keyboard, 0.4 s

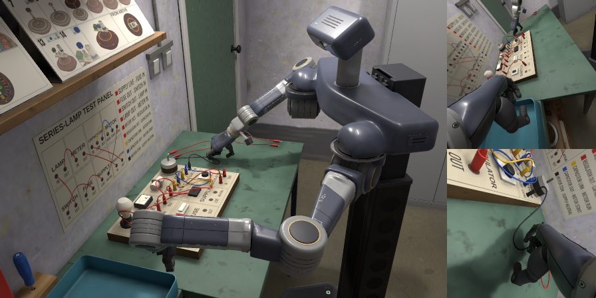R -57 864 1427, -9 95 30, -95 0 -30, 32, tips 16 14 109, 16 79 109, 6 43 74, -10 40 67, -22 39 60. L -164 715 696, 0 100 0, 4 0 -100, 10, tips 18 -30 106, 18 -65 108, 6 -44 75, -10 -40 66, -21 -39 59. Base. Camera 874, -2 50 87, 100 5 0

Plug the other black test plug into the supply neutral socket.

R> d11 f10 w4
